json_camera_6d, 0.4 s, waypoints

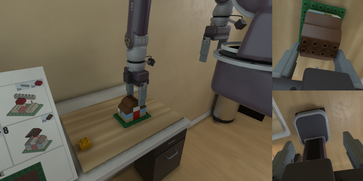R 319 -141 617, -1 89 45, 86 -22 45, 94. L -2 31 580, -1 89 45, -58 -37 72, 69. Base. Camera 379, 1 -89 -45
{"right": {"position": [0.319, -0.141, 0.617], "rotation": [-0.505, -0.392, 0.769, 0.863, -0.222, 0.454], "gripper": 0.094}, "left": {"position": [-0.002, 0.031, 0.580], "rotation": [-0.812, 0.253, -0.525, -0.583, -0.370, 0.723], "gripper": 0.069}, "base": [0.000, 0.000, 0.000]}

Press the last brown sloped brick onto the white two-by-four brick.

{"right": {"position": [0.318, -0.141, 0.618], "rotation": [-0.505, -0.393, 0.768, 0.863, -0.221, 0.454], "gripper": 0.094}, "left": {"position": [-0.002, 0.017, 0.574], "rotation": [-0.818, 0.249, -0.518, -0.574, -0.370, 0.730], "gripper": 0.069}, "base": [0.000, 0.000, 0.000]}
